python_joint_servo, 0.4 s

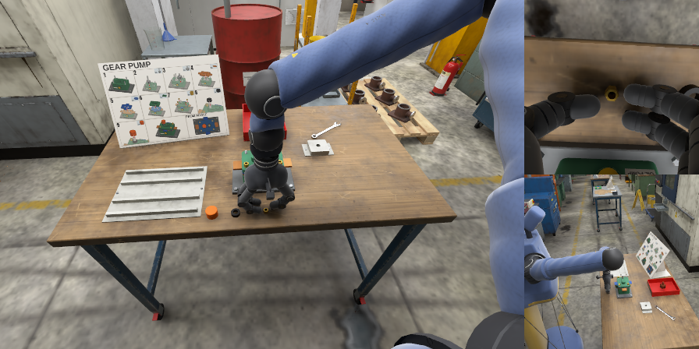R joints 113 33 -119 131 -65 4 103, 562 -124 11, 0 0 -100, 15 99 0, 22, tips 0 -23 159, 15 21 160, -15 22 160. Torso joints 648. Base. Head -12 45. Camera 136 -23 586, 69 -15 -71, -21 -98 0
arm.servo_j([1.968, 0.570, -2.081, 2.285, -1.143, 0.067, 1.797])
arm.gripper.move(0.022)
arm.move_thumb(0.000, -0.023, 0.159)
arm.move_index(0.015, 0.021, 0.160)
arm.move_middle(-0.015, 0.022, 0.160)
torso.move(0.648)
base.move(0.000, 0.000, 0.000)
head.move(-0.213, 0.779)

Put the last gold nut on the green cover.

arm.servo_j([1.961, 0.564, -2.096, 2.282, -1.130, 0.049, 1.793])
arm.gripper.move(0.023)
arm.move_thumb(0.000, -0.022, 0.159)
arm.move_middle(-0.015, 0.023, 0.160)
